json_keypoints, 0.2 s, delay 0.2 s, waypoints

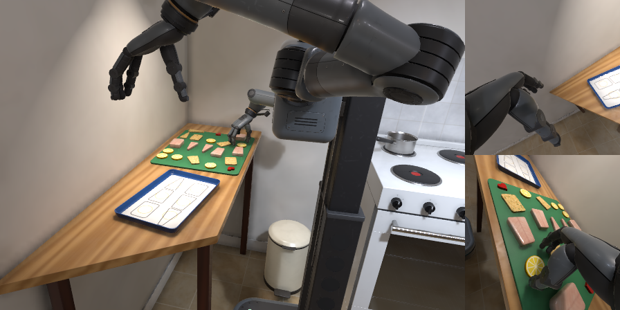R 281 -541 37, -1 0 -100, 82 57 -1, 65, tips 17 6 124, 27 88 125, 6 88 125, -13 41 67. L 361 365 465, -1 0 -100, -100 0 1, 96, tips 17 13 122, 29 -106 123, 6 -107 125, -18 -107 121. Base. Camera 127 940 603, 12 -91 -40, -99 -15 5
{"right": {"points": [282.6, -540.8, 157.1, 246.4, -565.6, 37.5, 316.1, -516.6, 36.6], "thumb": [17.1, 6.3, 123.7], "index": [27.3, 87.9, 124.8], "middle": [5.6, 88.2, 124.6], "ring": [-13.1, 40.8, 66.8]}, "left": {"points": [361.6, 364.4, 584.6, 302.7, 364.7, 465.0, 418.7, 364.6, 464.1], "thumb": [16.9, 12.6, 122.0], "index": [29.1, -106.0, 123.5], "middle": [5.6, -106.9, 124.6], "ring": [-18.0, -107.0, 121.0]}, "base": [0.0, 0.0, 0.000]}

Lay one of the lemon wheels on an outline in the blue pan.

{"right": {"points": [280.5, -540.6, 136.6, 245.7, -566.0, 16.8, 315.0, -516.5, 16.4], "thumb": [17.1, 6.1, 123.7], "index": [27.7, 88.6, 124.8], "middle": [5.6, 88.4, 124.6], "ring": [-13.0, 39.8, 66.8]}, "left": {"points": [361.0, 364.7, 584.4, 303.0, 364.7, 464.4, 419.0, 364.8, 464.5]}, "base": [0.3, 0.0, -0.001]}
